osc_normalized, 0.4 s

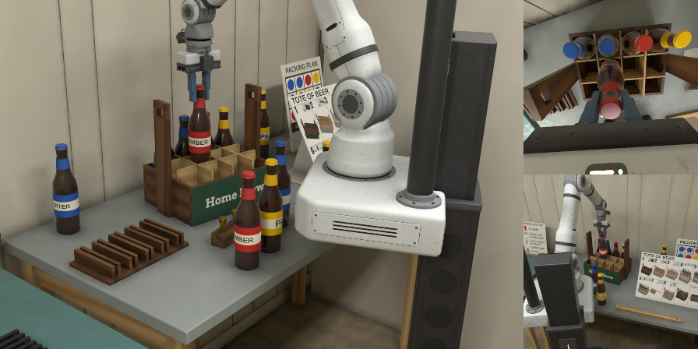R 517 -211 311, 0 -1 -100, -55 -83 1, 31. Base. Camera -62 1393 733, 23 -91 -35, -97 -25 2

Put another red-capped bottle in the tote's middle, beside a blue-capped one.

[0.003, 0.000, -0.392, 0.000, 0.000, 0.000, 1.00, 0.000, 0.000, 0.000]
